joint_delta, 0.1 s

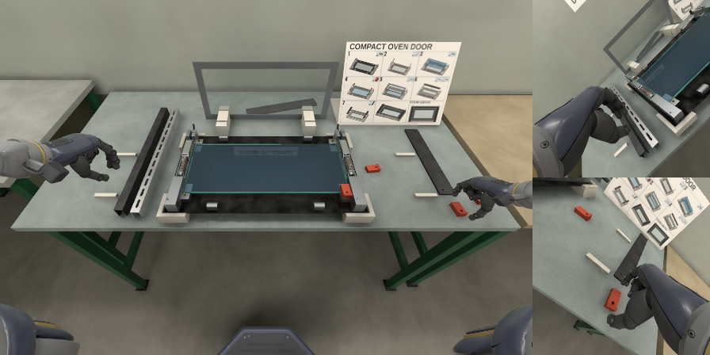R joints 81 70 -88 52 99 -50 -46, 485 -587 856, 0 0 -100, 99 10 0, 44, tips 15 6 124, 15 87 125, 7 43 74, -10 40 66, -21 39 60. L joints 94 79 -83 106 85 -53 -4, 469 371 1031, 17 -5 -98, -95 25 -18, 17, tips 15 -31 125, 23 -63 125, 6 -63 126, -10 -40 66, -21 -40 59. Torso joints 600. Base. Head 0 51. Camera 108 0 1455, 62 0 -78, 0 -100 0

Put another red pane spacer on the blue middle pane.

R496491502490498504491496t500504500i500495500m500501500r500500500l500500500 L499500500500500500500499t500501500i500500500m500500500r500500499l500500499 B500500500
